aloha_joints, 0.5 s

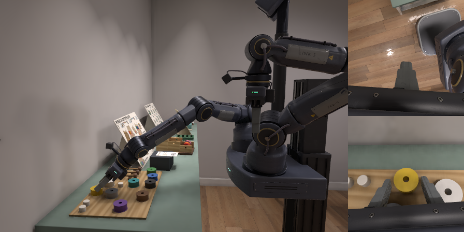R joints -43 95 -38 40 -11 24 49, 711 170 45, 71 8 -70, 11 -99 0, 56. L joints -22 -44 -21 122 -35 100 -19, 152 364 322, 0 0 -100, -34 -94 0, 0. Torso joints 541. Base. Camera 325 1040 444, 9 -99 -13, -100 -9 0
[-0.389, -0.762, -0.364, 2.137, -0.606, 1.748, -0.330, 0.00, -0.758, 1.652, -0.657, 0.693, -0.197, 0.411, 0.858, 0.51, 0.541, 0.000, 0.000, 0.000]

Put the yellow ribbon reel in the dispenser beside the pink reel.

[-0.389, -0.763, -0.364, 2.137, -0.606, 1.748, -0.331, 0.00, -0.718, 1.715, -0.661, 0.600, -0.198, 0.428, 0.863, 0.51, 0.541, 0.000, 0.000, 0.000]
